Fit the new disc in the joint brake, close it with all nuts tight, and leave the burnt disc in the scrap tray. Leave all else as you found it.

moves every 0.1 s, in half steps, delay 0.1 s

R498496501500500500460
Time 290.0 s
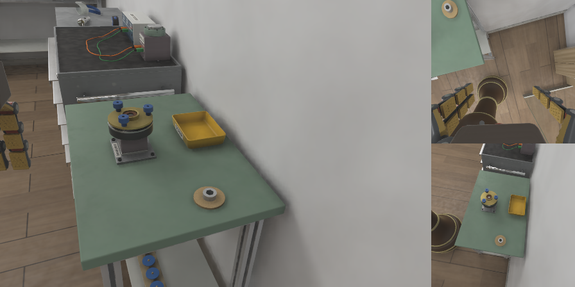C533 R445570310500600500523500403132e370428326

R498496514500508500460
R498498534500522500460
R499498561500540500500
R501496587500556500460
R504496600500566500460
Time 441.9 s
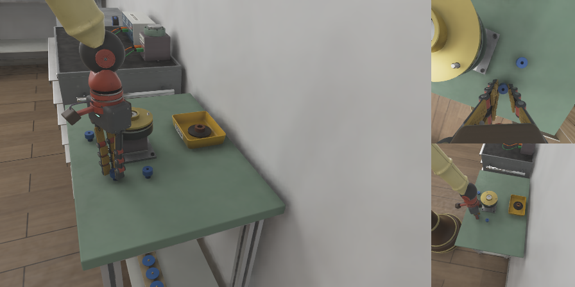C533 R450621397500600500576500435022e399462373

hold
R498476497500494500500
R498454497500482500500
R499436498500450500500
R498434497500418500500
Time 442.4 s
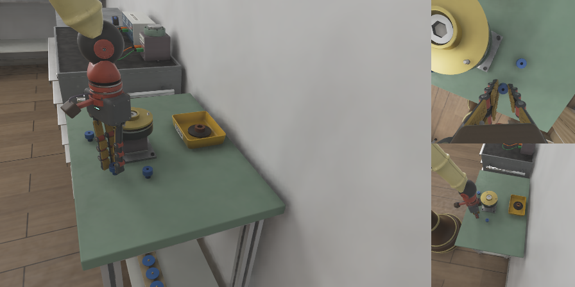C533 R450617397500600500580500440022e397459373

R499432498500402500500
R499434498500398500500
R498434501500398500500
R499434506498398501500
R502436516498398501500
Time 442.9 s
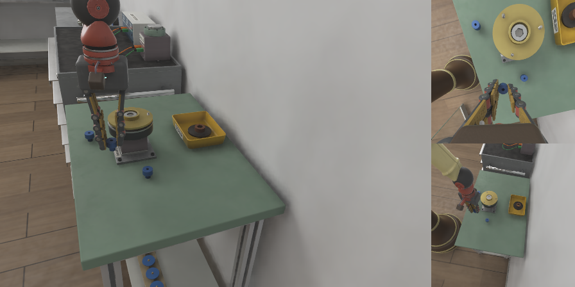C533 R450598398501600500595499532022e389448369

R501446527500398500500
R501464544501398502500
R503482556501398502500
R505498562500398500500
R505502559502402499500
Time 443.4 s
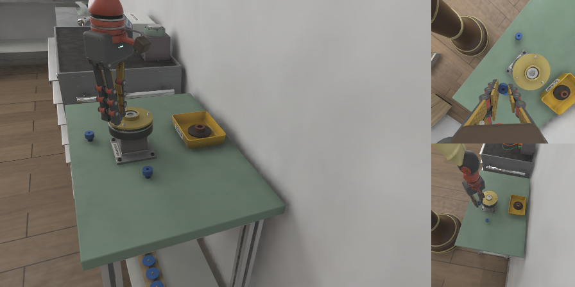C533 R451588407500600500537501593022e385444372

R501512544502416499500
R501518527503434500500
R499512511503462500500
R498500501
hold
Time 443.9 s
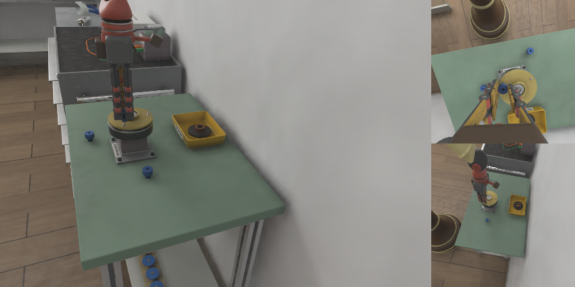C533 R452592419500600500470500595022e387449378

hold
hold
hold
R498502497
R496506495
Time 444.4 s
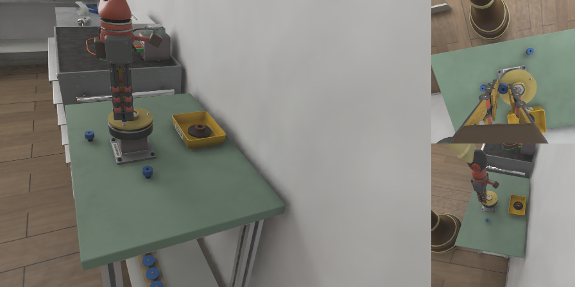C533 R452592419500600500470500595022e387448378

R496506495
R498504497
R498504497
R499504498
hold
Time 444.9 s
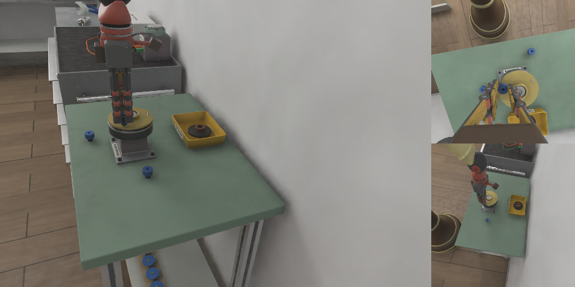C533 R452594418500600500470500595022e387450379

hold
R499500498500546500500
R499500498500592500500
R499500498500610500500
R499500498500612500500
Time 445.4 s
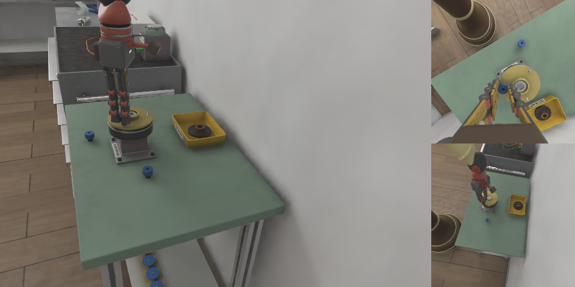C533 R452594418500600500502500600022e388450379

R499500498500612500500
R499500498500612500500
R498500497500612500500
R498500497500610500500
R498500497500610500500
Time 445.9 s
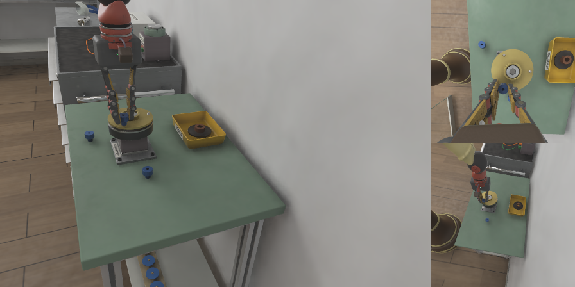C533 R452595418500600500592500540022e387450379

R498500497500612500500
R498500497500612500500
R498500497500612500500
R498500497500612500500
R498500497500612500500
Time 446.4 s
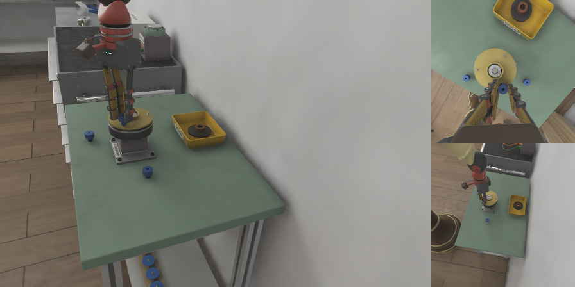C533 R452595418501600500581499441022e387450379

R498500497501612502500
R498500497501612502500
R496500498500612500500
R496500498500612500500
R496500498500612500500
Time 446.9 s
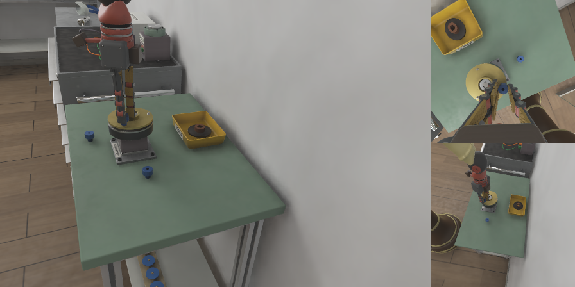C533 R452595418500600500491500400022e387450379

R496500498500612500500
R497500500500612500500
R497500500500612500500
R497500500500610500500
R497500500500610500500
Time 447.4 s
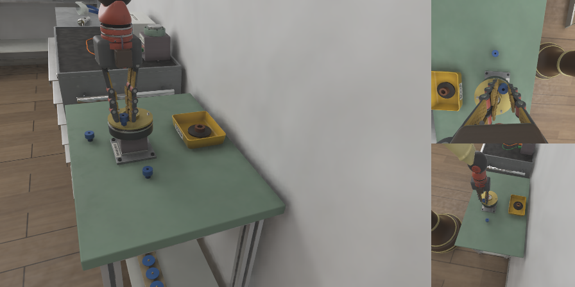C533 R452595418500600500410500457022e387450379

R497500500500612500500
R498500501500612500500
R500500500500612500500
R500500500502604499511
R500500500502566499500
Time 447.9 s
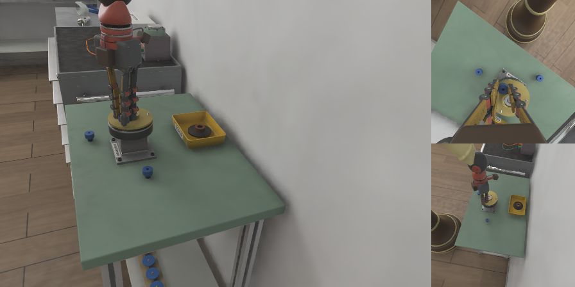C533 R452595418500600500416500555022e388450379

R500500500500526500500
hold
hold
hold
hold
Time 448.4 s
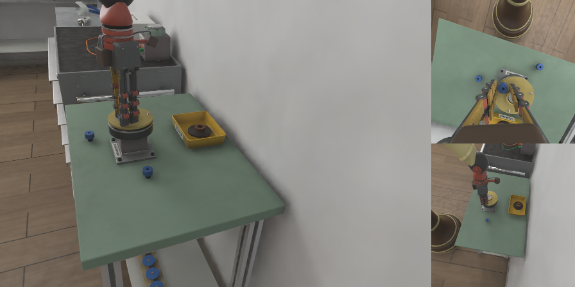C533 R452595419500600499429500571033e388451379

hold
R498494497502492499500
R499496498502454499500
R499496498500412500500
R499496498500392500500
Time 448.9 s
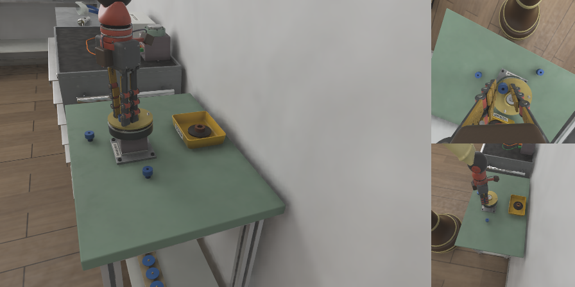C533 R452595418500600500415500552033e387450379

R498496497500390500500
R498496497500390500500
R498496497500388500500
R498496497500388500500
R498496497500390500500
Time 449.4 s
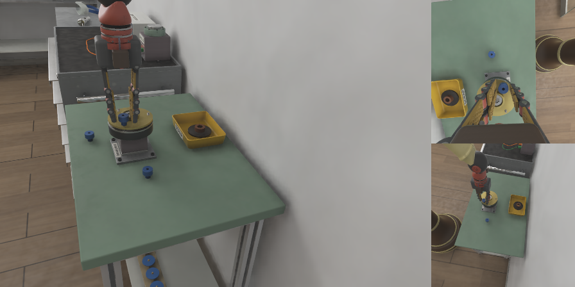C533 R452595418500600500412500453033e387450379

R499496498500390500500
R500496497501390502500
R499496496501390502500
R498496497500388500500
R498496497500388500500
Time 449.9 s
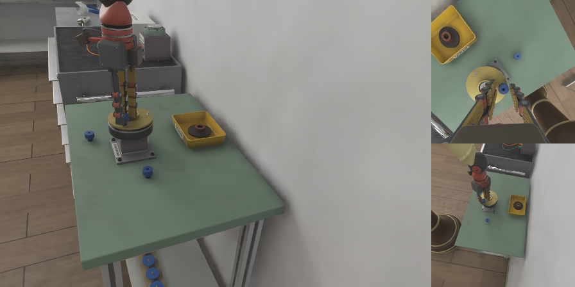C533 R452595418500600500496500400033e387450379

R498496497500390500500
R498496497502390499500
R498496497502390499500
R499496498500390500500
R499496498500388500500
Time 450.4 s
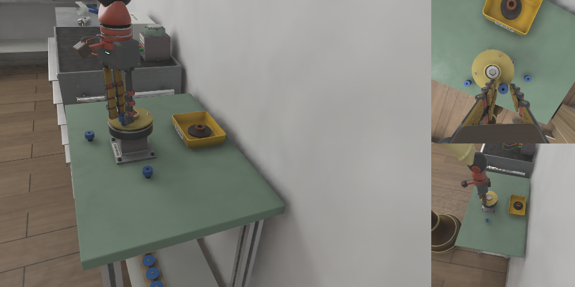C533 R452595418500600500578500437033e387450379

R499498498500388500500
R498496497500390500500
R498496497500390500500
R498496497502390499500
R498496497502390499500
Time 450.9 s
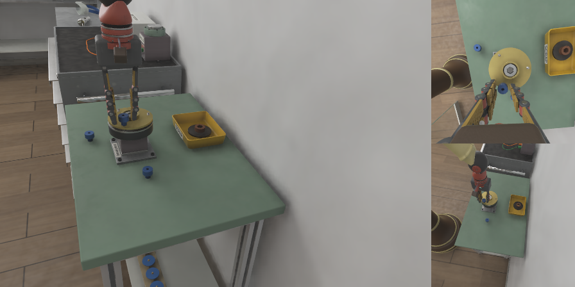C533 R452595418500600500589500545033e387450379

R498496497500388500500
R499496498500388500500
R499496498500398500500
R499496498500436500500
R498496497
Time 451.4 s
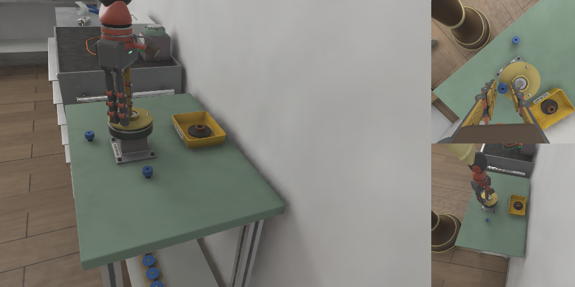C533 R452595419500600500518500598033e387451379

R498496497502496499500
R498496497502500499467
Re516504508
hold
hold
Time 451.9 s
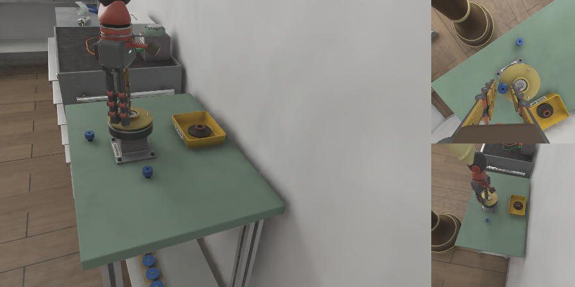C533 R452595418500600500508500600032e387450379

hold
hold
hold
hold
hold
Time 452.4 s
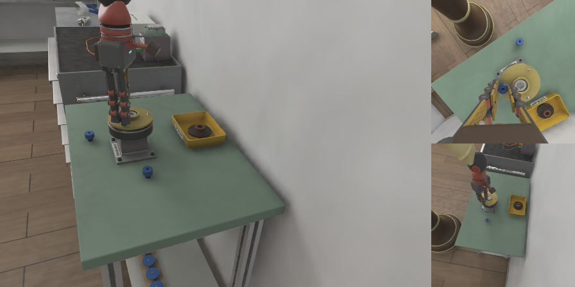C533 R452595418500600500508500600022e387450379

hold
R499496498500546500500
R499496498500592500500
R499496498500610500500
R499496498500612500500
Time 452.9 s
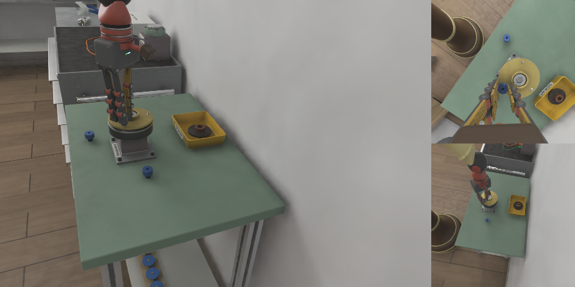C533 R452595418500600500540500592022e387450379

R499496498500612500500
R499496498500610500500
R499496498500610500500
R499496498500612500500
R499496498500612500500
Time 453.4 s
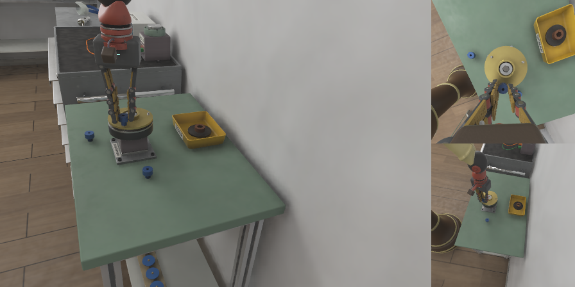C533 R452595418500600500600500501022e387450379

R499496498500610500500
R499496498500610500500
R499496498502612499500
R499496498502612499500
R499496498500610500500
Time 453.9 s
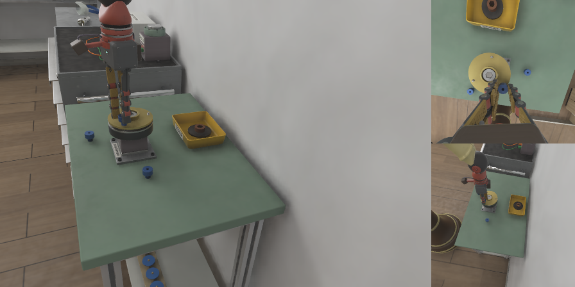C533 R452595418500600500551500414022e387450379

R499496498500610500500
R499496498502612499500
R499496498502612499500
R499496498500610500500
R499496498500610500500
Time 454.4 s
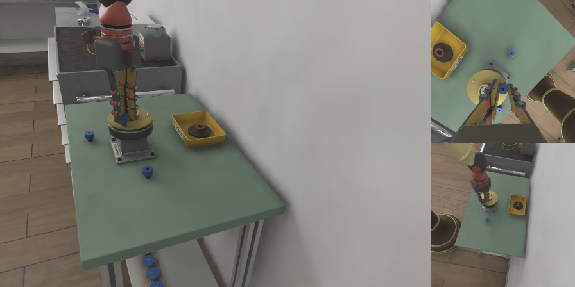C533 R452595418500600500452500412022e388450379

R499496498500612500500
R499496498500612500500
R499496498500610500500
R499496498500610500500
R499496498500612500500
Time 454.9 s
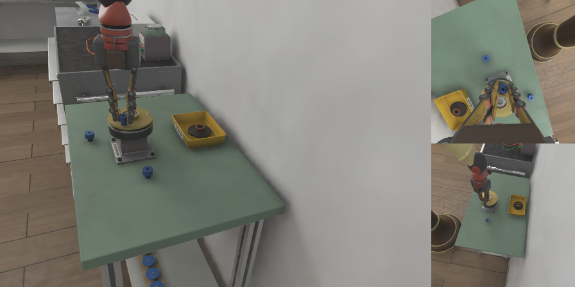C533 R452595418500600500400500497022e388450379

R499496498500612500500
R499496498500602500511
R499496498500564500500
R499496498500524500500
hold
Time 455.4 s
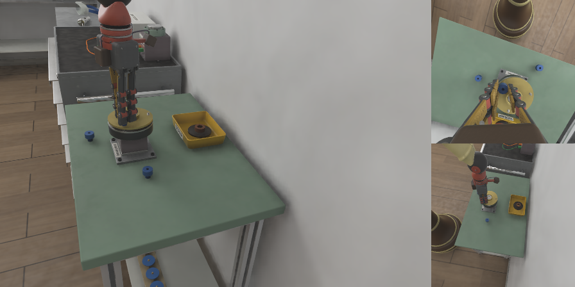C533 R452595418500600500428500569022e387450379

hold
hold
hold
hold
R498496497500492500500
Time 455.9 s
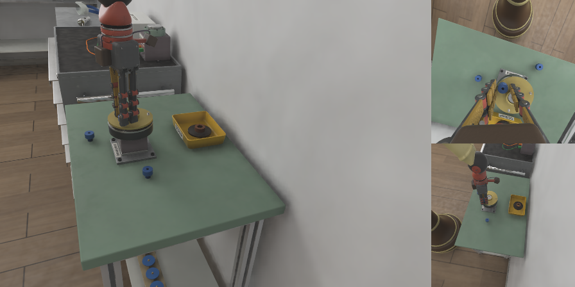C533 R452595419500600500429500571033e387450379

R498496497500454500500
R499496498500412500500
R499496498500392500500
R498496497500390500500
R498496497500390500500
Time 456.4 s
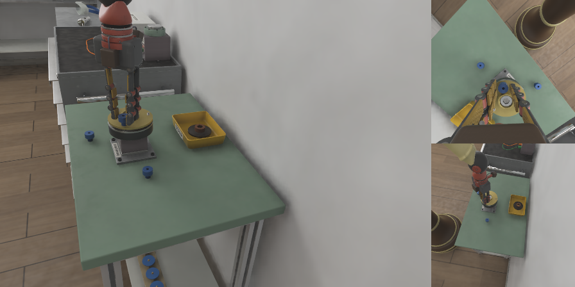C533 R452595419500600500401500513033e387450379

R498496497502390499500
R498496497500388500500
R499496496500388500500
R499498498500390500500
R498498497500390500500
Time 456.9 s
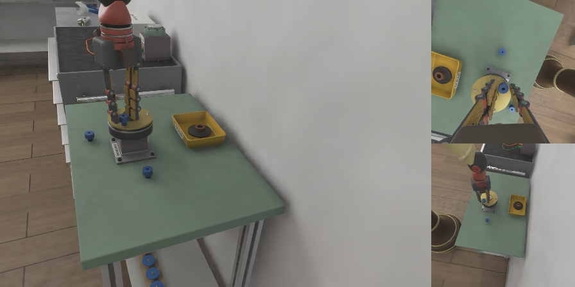C533 R452595418500600500431500428033e387450379

R498496497500390500500
R498496497501390502500
R498496497500390500500
R500496497500388500500
R499496498500388500500
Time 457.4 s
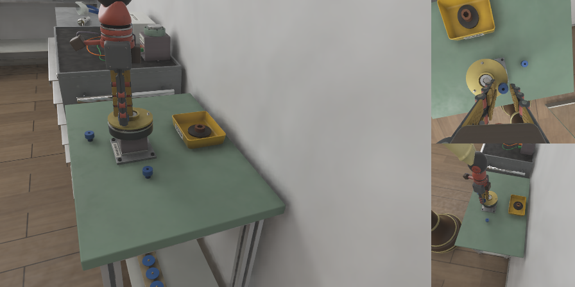C533 R452595418500600500537500407033e387450379

R498496497500390500500
R498496497500390500500
R498496497500390500500
R499498498502390499500
R499496498502390499500
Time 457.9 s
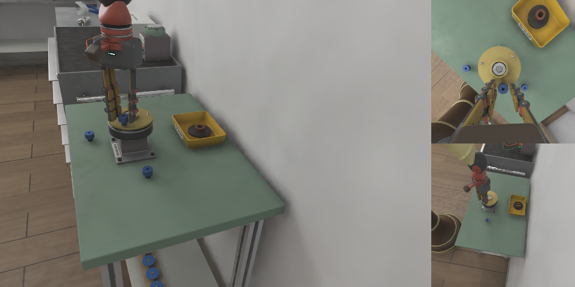C533 R452595418500600500599500484033e387450379

R498496497500388500500
R498496497500388500500
R499496498500390500500
R499496498500398500500
R498496497500436500500
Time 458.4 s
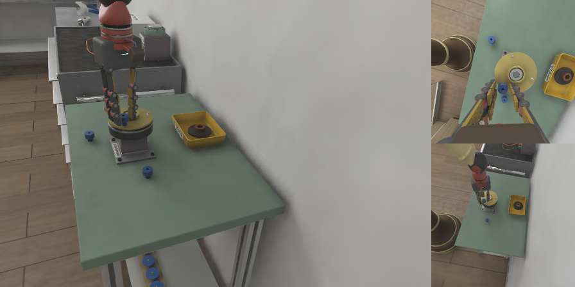C533 R452595418500600500571500570033e387451379

R498496497500476500500
hold
R499496498502502499467
hold
R498498497500500500500
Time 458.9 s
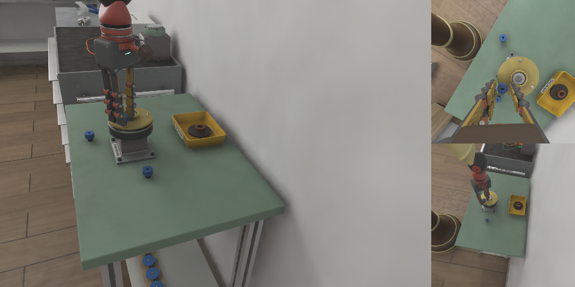C533 R452595419500600500548500588033e387450379

hold
hold
hold
hold
hold
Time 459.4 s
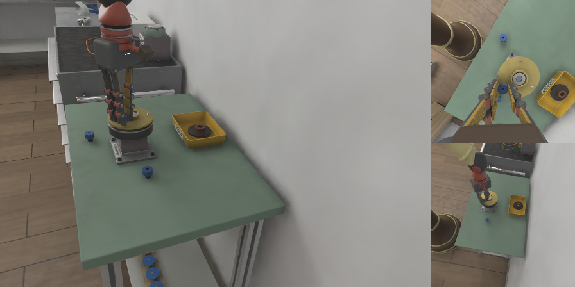C533 R452595418500600500548500588023e387451379

hold
hold
hold
hold
hold
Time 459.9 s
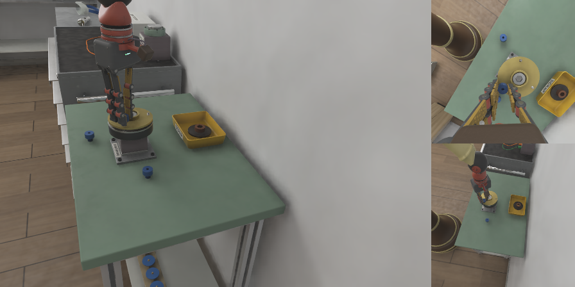C533 R452595418500600500548500588022e387451379

hold
R498494497
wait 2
R498494497500546500500
R498494497500592500500
R498494497500610500500
R498494497500612500500
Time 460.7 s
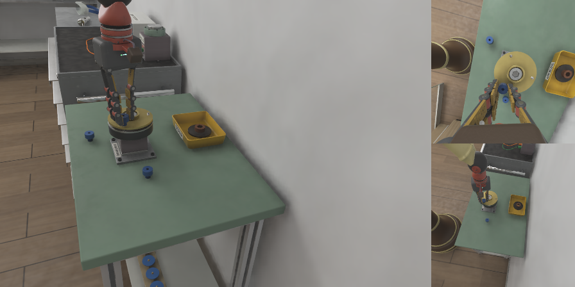C533 R452595418500600500581500559022e387450379

R498494497500612500500
R498494497500610500500
R498494497500610500500
R498494497500610500500
R496494498500610500500
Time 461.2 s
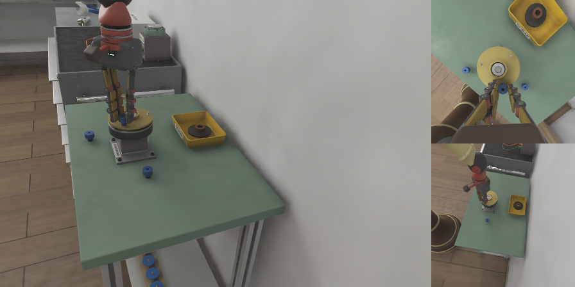C533 R452595418500600500592500460022e387451379

R496494498500612500500
R496494498500612500500
R496494498500610500500
R496494498500610500500
R496494498500612500500
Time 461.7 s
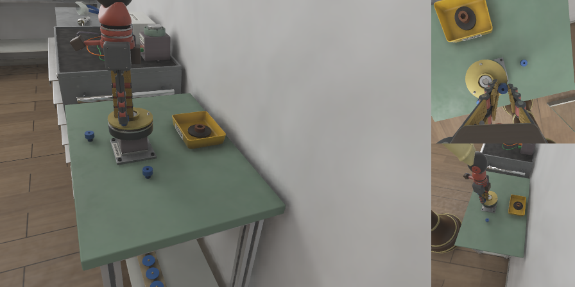C533 R452595418500600500512500401022e387451379

R496494498500612500500
R497494500500610500500
R499494498500610500500
R499494498500610500500
R499494498500610500500
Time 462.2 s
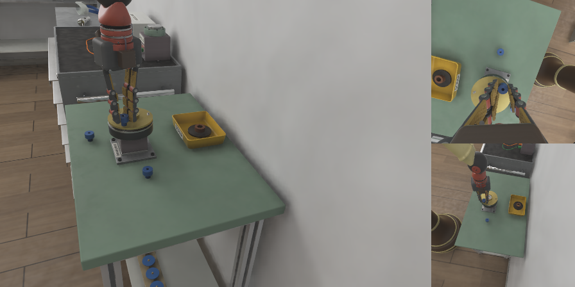C533 R452595418500600500421500439022e387451379

R499494498500612500500
R499494498500612500500
R499494498500610500500
R499494498500610500500
R499494498500604500511
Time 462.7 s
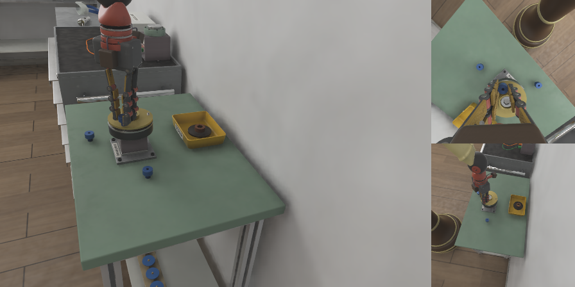C533 R452595418500600500407500538022e387451379

R499492498500566500500
hold
hold
hold
R496498495500500500500
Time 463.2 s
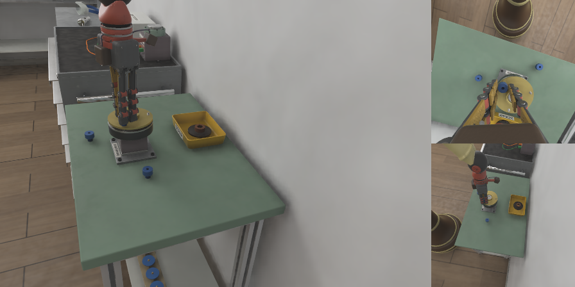C533 R452594419500600500429500570030e387450378

R496500495500492500500
R498498497500454500500
R498498497500412500500
R498496497500394500500
R498496497500390500500
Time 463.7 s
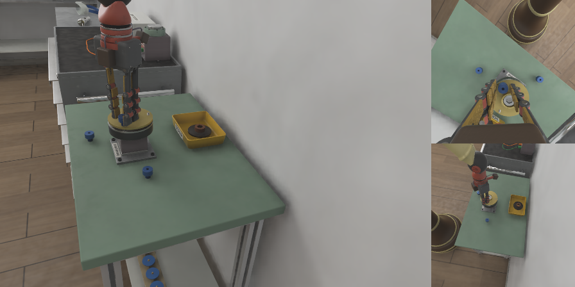C533 R452595418500600500406500533033e387451379

R498496497500388500500
R498496497500388500500
R499496498501390502500
R499496498501390502500
R498498497500390500500
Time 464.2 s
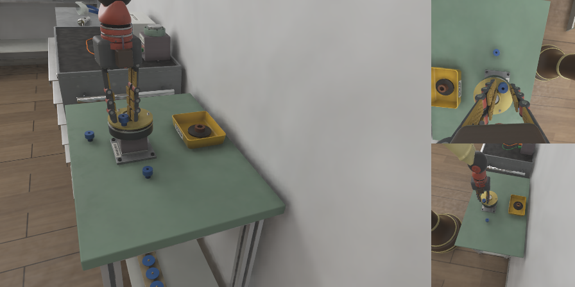C533 R452595418500600500423500436033e387451379

R498496497502390499500
R498496497500390500500
R499496496500390500500
R498498497500388500500
R499496498500388500500
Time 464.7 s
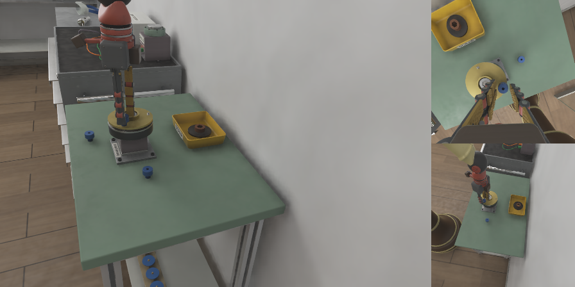C533 R452595418500600500516500401033e387451378

R499496498500390500500
R498496497500390500500
R498498497500390500500
R498496497502390499500
R498496497500388500500
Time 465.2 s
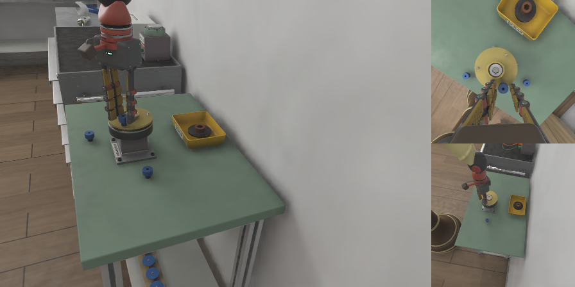C533 R452595418500600500593500464033e387451379

R498496497500388500500
R499498498500390500500
R499496498500390500500
R499496498500390500500
R498496497500398500500
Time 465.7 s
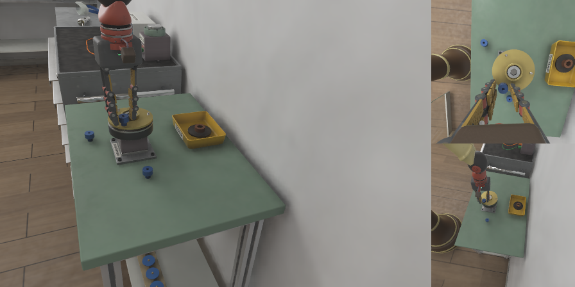C533 R452595418500600500578500563033e387451379

R498496497500436500500
R498496497502476499500
Re518500507
R498496497500500500467
hold
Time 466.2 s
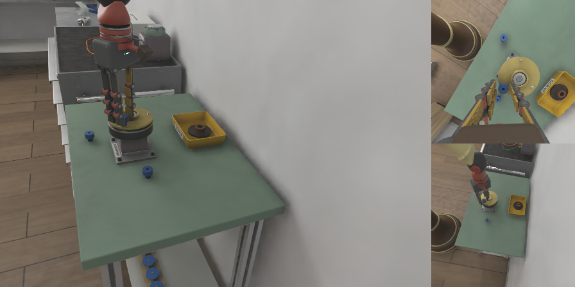C533 R452595418501600500548500588033e387450379

hold
hold
hold
hold
hold
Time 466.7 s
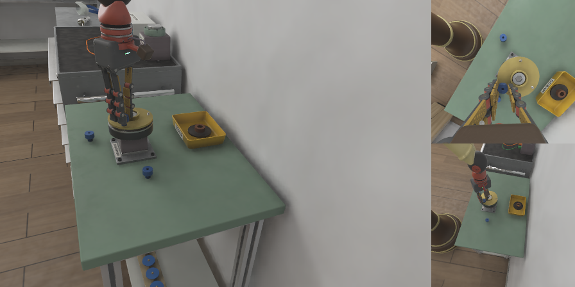C533 R452595419500600500548500588023e387450379

hold
hold
hold
R498496497501546502500
R498496497501592502500
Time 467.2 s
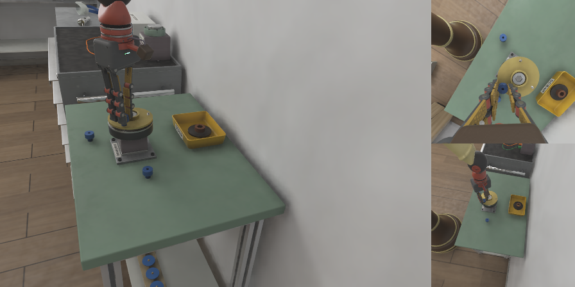C533 R452595419500600500551500586022e387450379

R498496497500610500500
R496496495500612500500
R496496495500612500500
R496496495500610500500
R496496495500610500500
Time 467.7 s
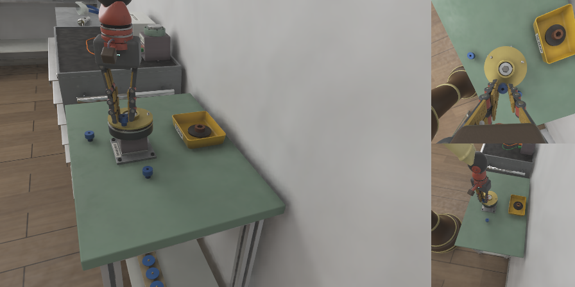C533 R452595418500600500599500511022e387450379

R495496496500610500500
R496496498500612500500
R496496498500612500500
R496496498500610500500
R496496498500610500500
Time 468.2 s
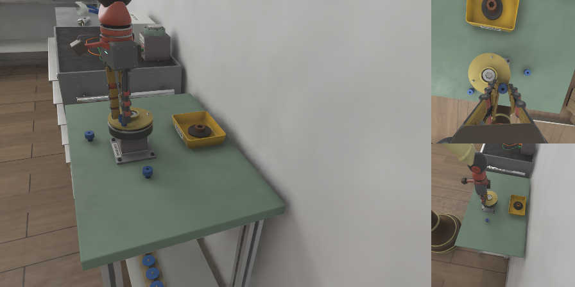C533 R452595418500600500551500414022e387450379

R496496498500610500500
R496496498500610500500
R496496498500612500500
R497496500500612500500
R497496500500610500500
